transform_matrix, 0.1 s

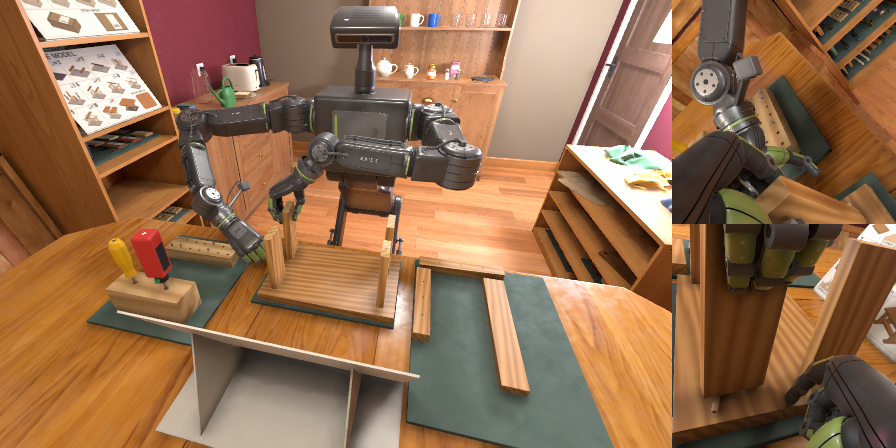R 405 -197 809, -25 35 -90, 61 78 13, 46, tips 13 6 122, 15 89 122, 7 44 74, -10 40 66, -21 39 60. L 373 -136 933, 7 1 -100, 0 100 1, 11, tips 17 -33 124, 21 -60 126, 5 -59 126, -13 -58 121, -28 -54 109. Base. Camera 1055 164 1397, -81 -20 -56, -24 97 0
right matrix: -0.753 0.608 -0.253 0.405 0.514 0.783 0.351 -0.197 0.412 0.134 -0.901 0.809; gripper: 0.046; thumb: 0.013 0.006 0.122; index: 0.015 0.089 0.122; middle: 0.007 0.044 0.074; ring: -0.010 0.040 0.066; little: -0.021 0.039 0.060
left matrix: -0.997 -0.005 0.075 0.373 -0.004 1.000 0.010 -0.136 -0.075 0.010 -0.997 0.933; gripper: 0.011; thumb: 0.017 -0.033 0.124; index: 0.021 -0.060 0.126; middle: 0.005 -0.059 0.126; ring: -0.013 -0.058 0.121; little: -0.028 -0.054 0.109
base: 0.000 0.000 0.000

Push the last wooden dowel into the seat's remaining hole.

right matrix: -0.746 0.607 -0.274 0.402 0.520 0.788 0.330 -0.198 0.416 0.104 -0.903 0.800; gripper: 0.044; thumb: 0.014 0.006 0.122; index: 0.014 0.084 0.122; middle: 0.006 0.044 0.073; ring: -0.010 0.040 0.065; little: -0.021 0.039 0.059
left matrix: -0.997 -0.008 0.080 0.374 -0.007 1.000 0.005 -0.137 -0.080 0.004 -0.997 0.945; gripper: 0.000; thumb: 0.021 -0.074 0.100; index: 0.020 -0.033 0.113; middle: 0.005 -0.045 0.118; ring: -0.012 -0.052 0.119; little: -0.027 -0.054 0.109
